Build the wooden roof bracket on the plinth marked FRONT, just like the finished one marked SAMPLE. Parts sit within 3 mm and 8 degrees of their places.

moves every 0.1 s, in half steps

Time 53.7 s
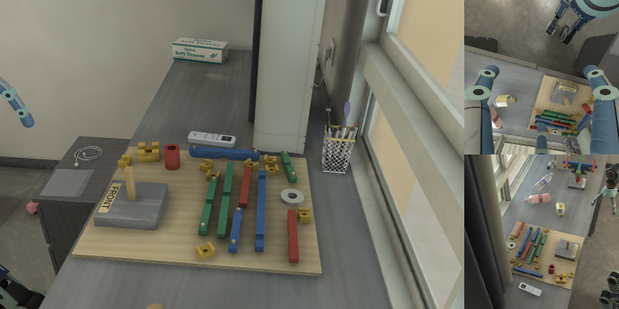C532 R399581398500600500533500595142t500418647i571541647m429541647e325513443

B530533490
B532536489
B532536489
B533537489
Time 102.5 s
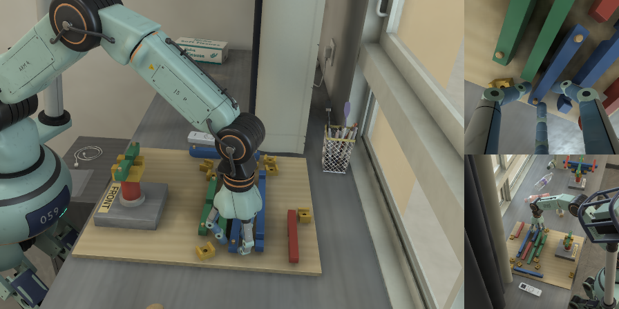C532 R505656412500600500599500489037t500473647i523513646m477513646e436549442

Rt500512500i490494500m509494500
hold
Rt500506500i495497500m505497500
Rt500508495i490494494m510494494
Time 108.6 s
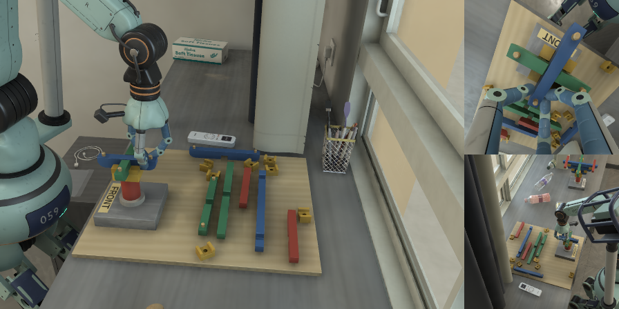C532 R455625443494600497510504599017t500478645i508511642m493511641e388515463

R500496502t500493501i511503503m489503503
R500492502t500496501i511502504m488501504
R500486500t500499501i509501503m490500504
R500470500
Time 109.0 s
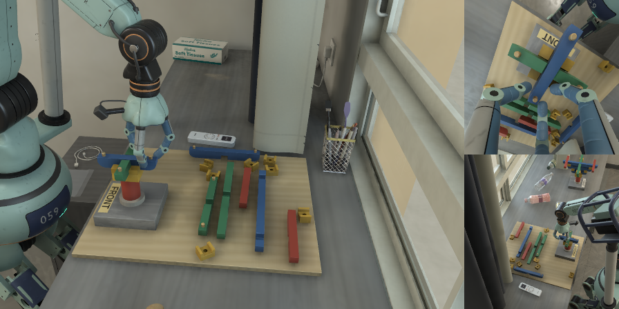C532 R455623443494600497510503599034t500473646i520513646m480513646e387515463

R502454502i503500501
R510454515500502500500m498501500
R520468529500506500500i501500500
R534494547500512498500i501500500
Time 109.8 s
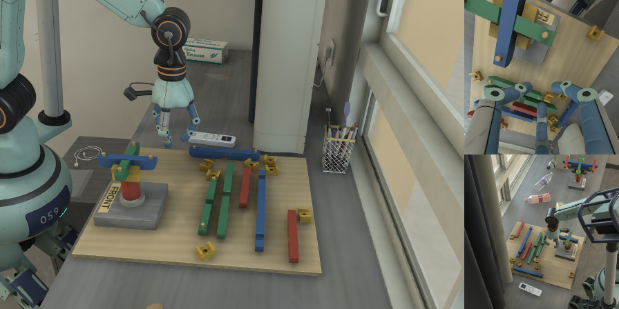C532 R468623462496600498524503597036t500474647i523513646m477514646e394517464

R546558565503516496500
R546562565503514496500
R544564563503514496500
R539562556501514496500
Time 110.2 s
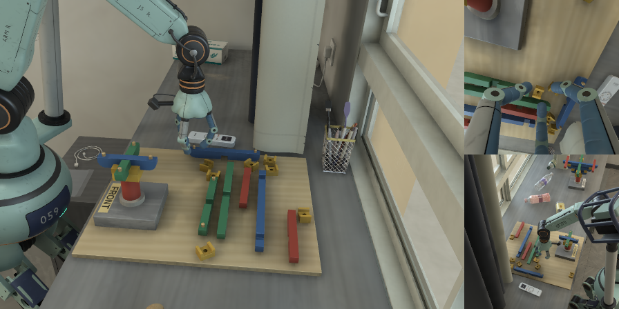C532 R478637476498600499535502594036t500474647i523513646m477514646e408522467

R535560551501512496500
R531552543503510496500
R525548536503508496500
R517536525
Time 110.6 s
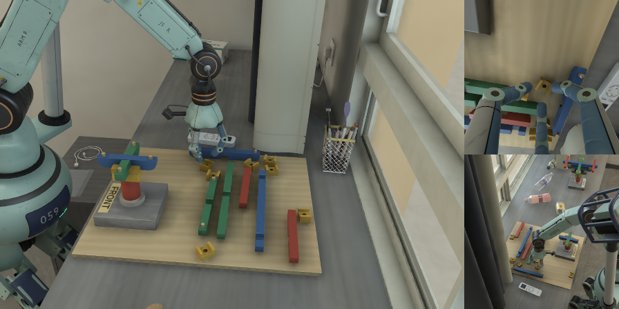C532 R484648485499600499541501591036t500474647i523513646m477514646e419528471

R508524513500502498500
R503514506
R502508502
hold
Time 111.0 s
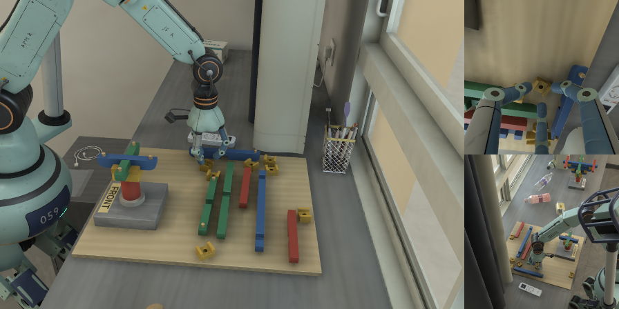C532 R485651487500600499542501591036t500474647i523513646m477514646e422530472

hold
hold
R500510498t500498500i502501500m498501500
R503522496502500500500
R502530498t500498500
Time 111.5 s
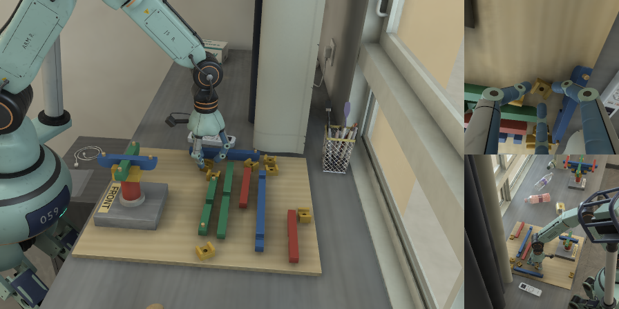C532 R485654486500600500542500591040t500472647i524514646m476514646e423531472

R502532500
R500524500
R500514500
hold
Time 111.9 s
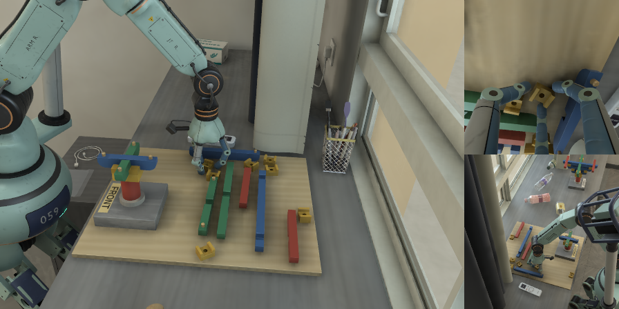C532 R485658486500600500542500591041t500472646i524514646m475515646e426533472

hold
Rt500505500i496498500m503498500
hold
Ri496498500m503498500
Rt500505500i496497500m503498500
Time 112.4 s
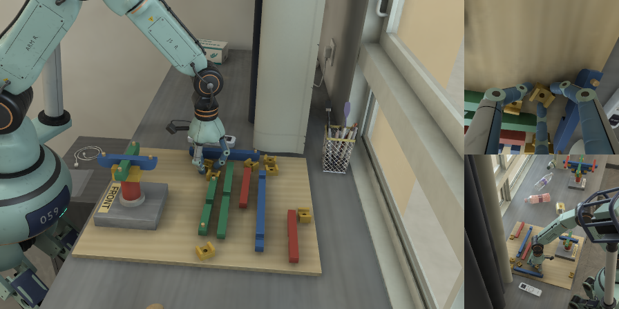C532 R486658486500600500542500591033t500475647i521512646m478513646e426533472

Rt500505500i496497500m503498500
Rt500505500i496497500m503498500
Rt500506499i499500500m499500500
Rt500504498i497499498m503499499
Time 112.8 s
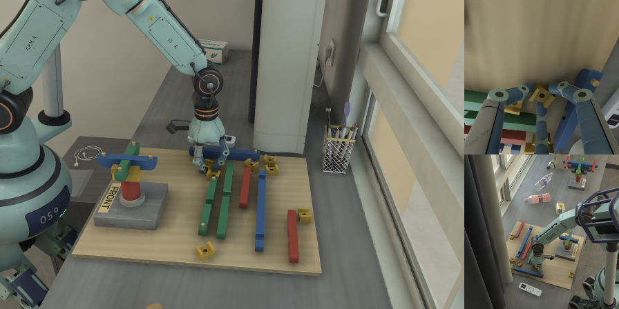C532 R486658486500600500542500591029t500479647i519511647m479512647e426533472

R500500502i496498498m504498498
R500484500t500503498i495497498
R496462497500502500500i496498499
R483442490500514500500t500502500m504498499
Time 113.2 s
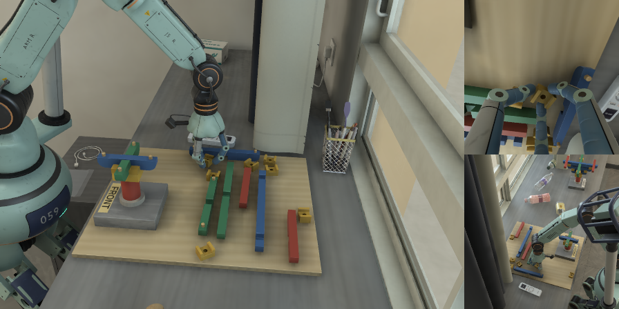C532 R485653486500600500544500590027t500480646i518510646m479511646e424531472

R470432480500524500500
R464434471500532500500
R460444468500534502500
R458450468500536502500
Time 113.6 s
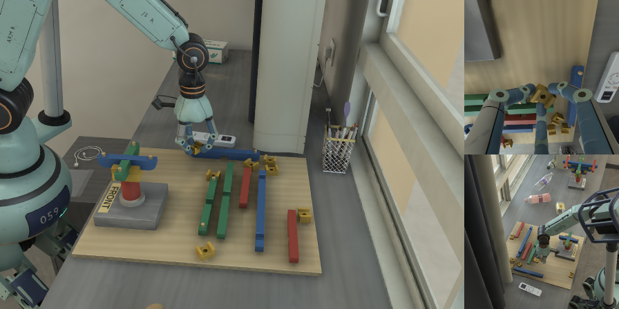C532 R477639480500600500563500577027t500480646i518510647m480511646e411523468

R458452470500536502500
R458454470500536502500
R458460468500536502500
R458460468498536502500
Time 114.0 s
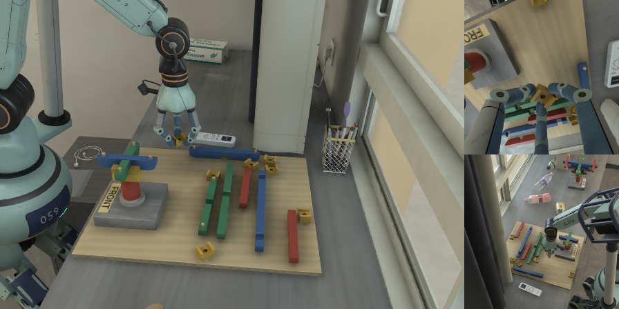C532 R468630473500600500582500557026t500480646i518510647m480511646e398518465

R460462470498534502500
R460462470500534502500
R458464468500536502500
R458468468500536502500
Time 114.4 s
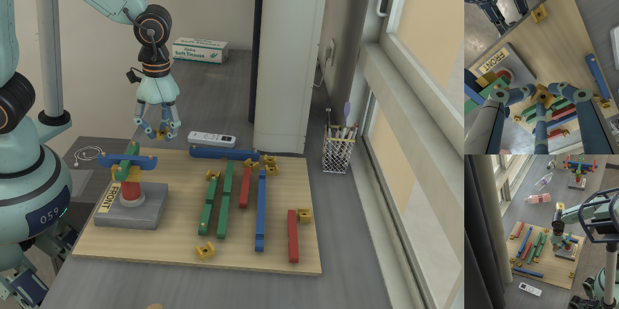C532 R459622466499600500594501533026t500480646i518510647m480511646e385514464

R460470470500536502500
R458472470500536502500
R460476468500534502500
R462486471500532502500
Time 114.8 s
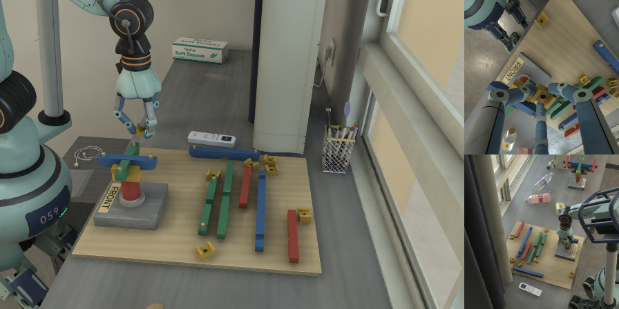C532 R450616459499600500600501507026t500480646i518510647m480511646e374513465

R467494475500530502500
R474502480500522502500
R484510488500514502500
R493510493498508500500
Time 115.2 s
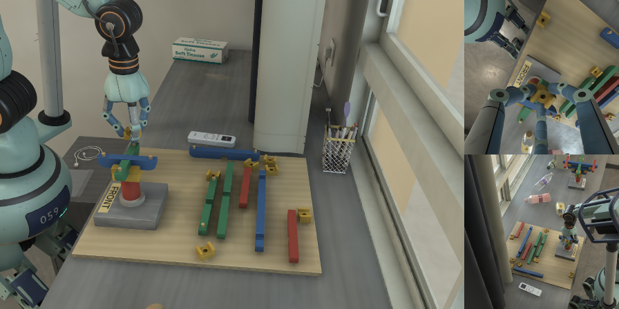C532 R445617456498600501600502492026t500480646i518510647m480511646e370513467

R498506498
hold
hold
R500500500
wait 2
R500506500500498498500
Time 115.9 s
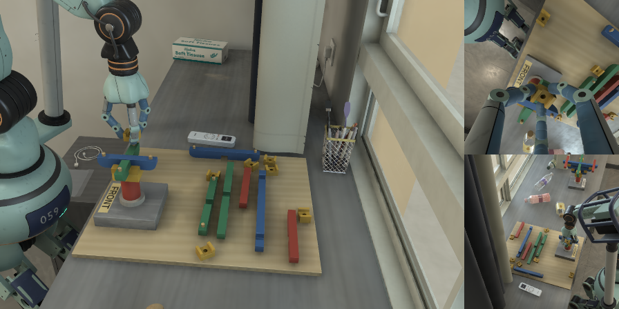C532 R445617456499600500600501492026t500480646i518510647m480511646e370513467

R500510498501496496500
R500512498503496496500
R500512500
R500512500
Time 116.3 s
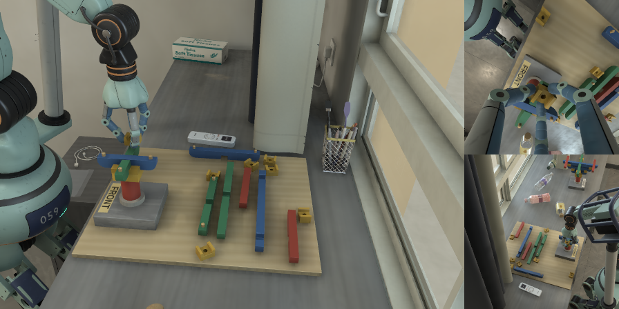C532 R445620455501600501600500494026t500481646i518510647m480511646e370513467

R502508500
Rt500502499i495499498m504499499
hold
hold
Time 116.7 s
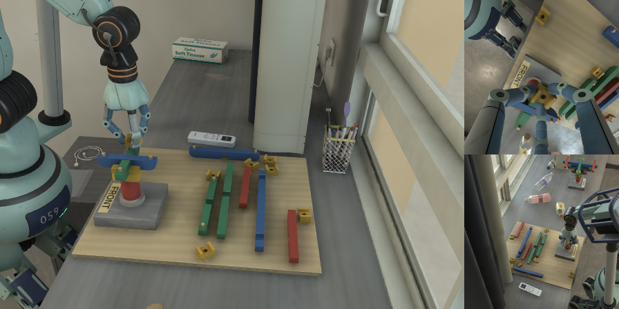C532 R445621455501600501600499494026t500481646i518510646m479511647e371513467

Rt500501500i498499500m502499500
Rt500499500i501500500m501500500
Rt500497500i502501500m498501499
Rt500495500i504502500m497502499
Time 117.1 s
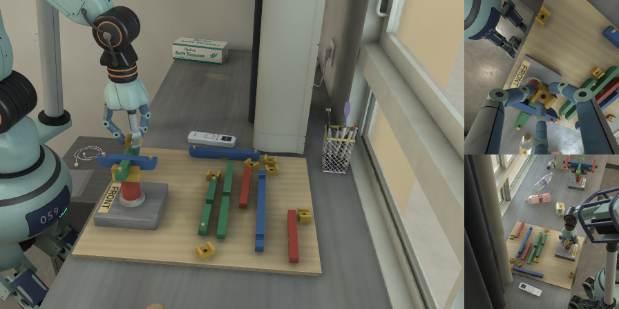C532 R445621455501600501600499494029t500479646i520510647m478512646e371513467

Rt500493500i505504500m495503500
Rm497502500
Rm500501500
Ri501501500m501500500
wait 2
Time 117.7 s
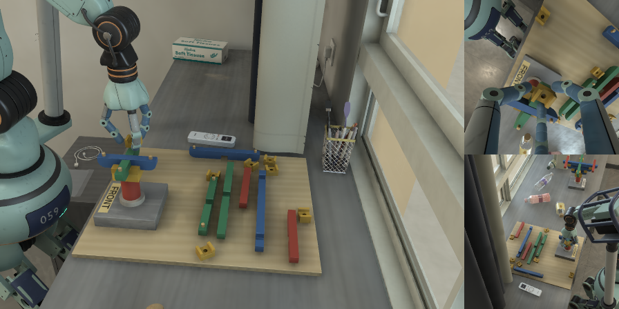C532 R445621455501600501600499494039t500473646i524514647m476514646e371513467

R500498500
R500496500
R498484500
R498464500
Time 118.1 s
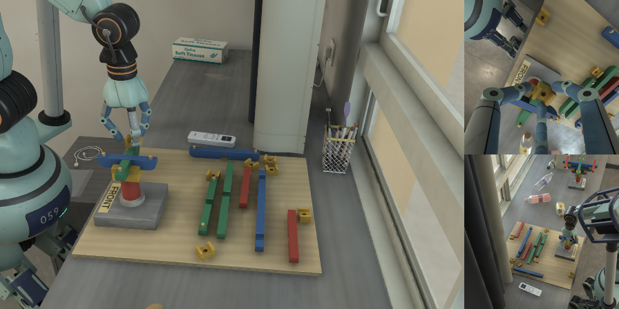C532 R445618455501600501600499494039t500473646i524514647m476514646e370513467

R505452493500502500500
R519456480500506500500
R537474463500512500500
R554496443498518500500
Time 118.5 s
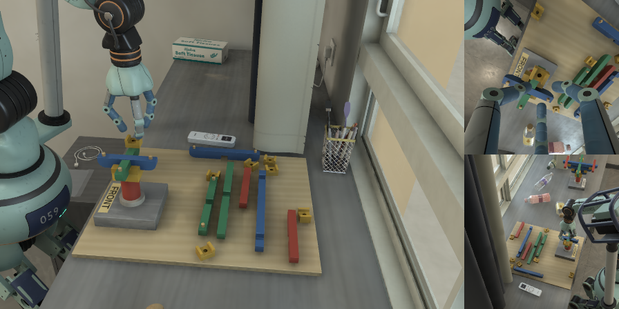C532 R450611450501600501599499487039t500473646i524514647m476514646e370513467

R562514432498520500500
R564528428498520500500
R562538430498520500500
R562546430498520500500
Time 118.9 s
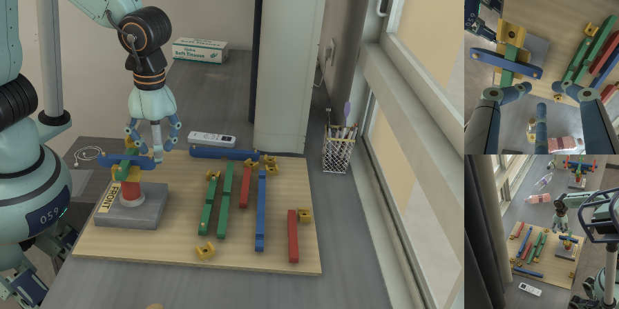C532 R464617434500600501596500472039t500473646i524514647m476514646e388515463

R559552435498518500500
R557558439498518500500
R557562439498518498500
R555566441498516498500
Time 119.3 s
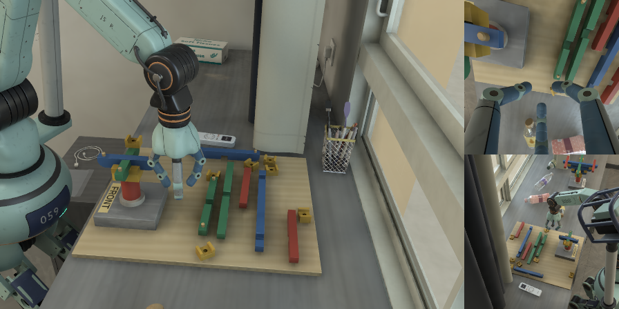C532 R476630421500600501592500460039t500473646i524514647m476514646e406522454

R552568445498516500500
R547566450498514500500
R540560455498512498500
R533554462498510498500
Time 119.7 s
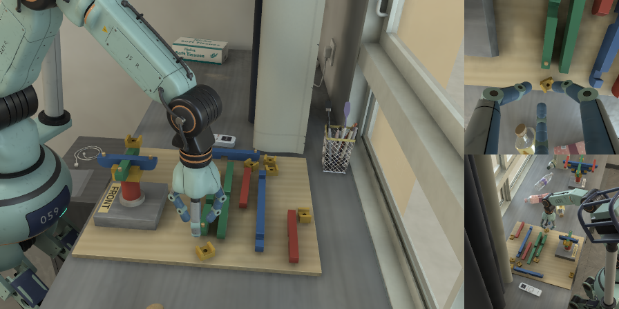C532 R486643410500600500587500451039t500473646i524514647m476514646e420533446

R524544475498508498500
R516532484498506498500
R509518491
R503510496500500500500
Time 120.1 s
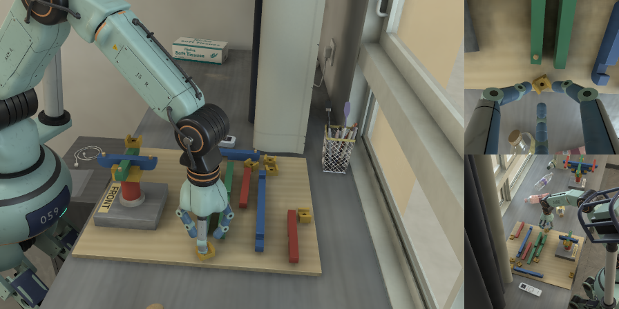C532 R489649407500600500585500448039t500473646i524514647m476514646e425538442

R500506498
hold
hold
hold
R499512504t500498500m499501500
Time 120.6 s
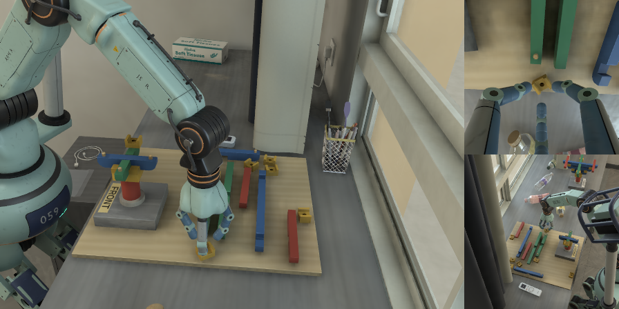C532 R489650407500600500585500448039t500473646i524514647m476514646e425538442

R499526506
R502534502
R502534500
R500526500
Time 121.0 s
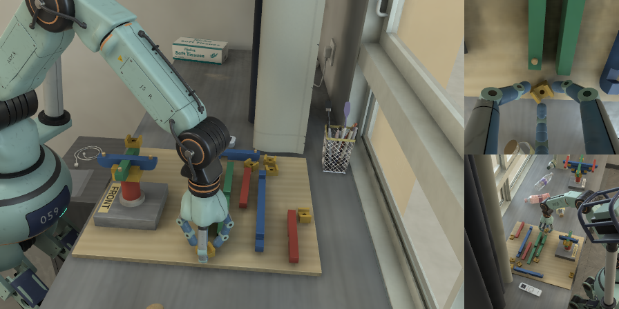C532 R489656407500600500585500448041t500471646i524514647m475514646e428541441

R500516500
R500508500
Ri501501500
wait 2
Rt500504500i496498500m504498500
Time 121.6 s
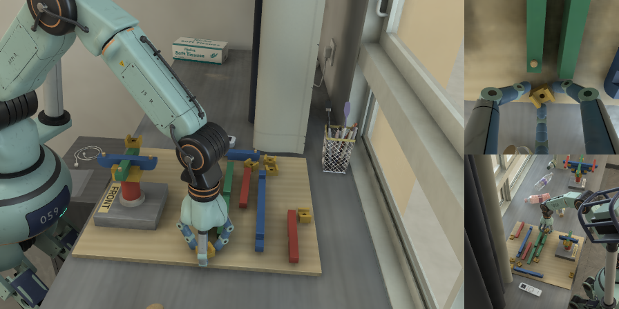C532 R489658407500600500585500448041t500471646i524514646m475514646e428542440

R500502500
Rm504498500
R500502500t500504500i496498500m499500500
Rt500504500i496498500
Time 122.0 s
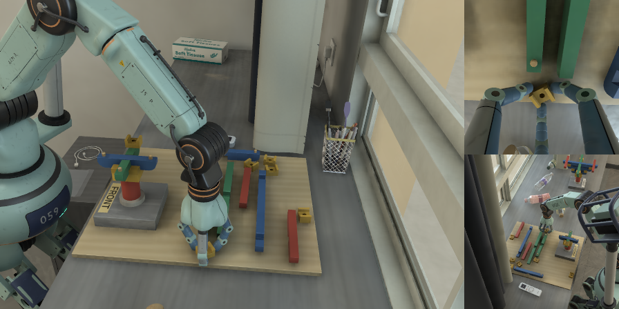C532 R489658407500600500585500448035t500476646i521512647m476514647e428542440

hold
Rt500504501i496497500
Rt500504501i495497500
Rt500504500
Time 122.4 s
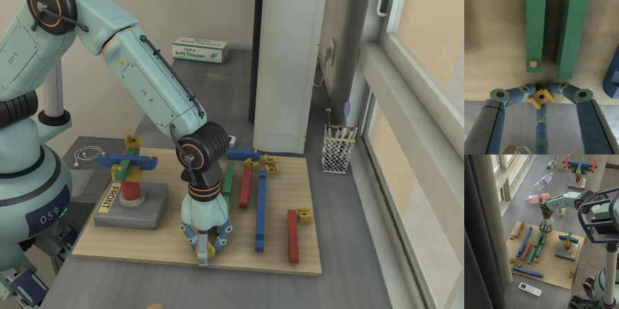C532 R489658407500600500585500448030t500480647i518511647m475514647e428542441

Rt500506500i495497500
Rt500506500i495497500
Rt500504500i495497500
Rt500503498i497498498m504498499
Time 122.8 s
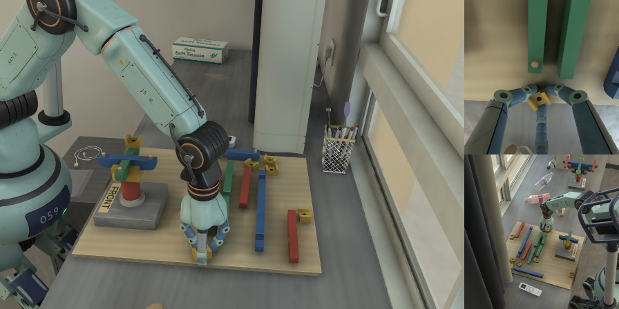C532 R488658408500600500585500448025t500482648i513508647m475514647e428542441

Rt500504497i497498497m505497498
R502496498t500506497i497498498m507496498
R500480498m505497499
R500456500t500505499
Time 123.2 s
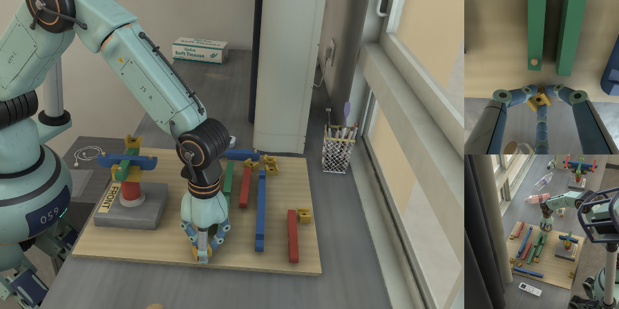C532 R489655407500600500585500448023t500484647i513508646m476514647e427541441

R498432502500502500500
R494414503500504500500
R487408506500504500500
R478410511500508500500
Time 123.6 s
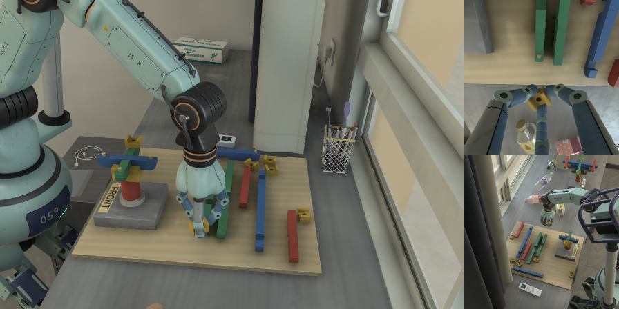C532 R487637408501600500584499445023t500484647i512508646m476514647e420534445

R468416516500512500500
R455428522502516500500
R444434529502520500500
R433446533502524500500i497499499m504495498
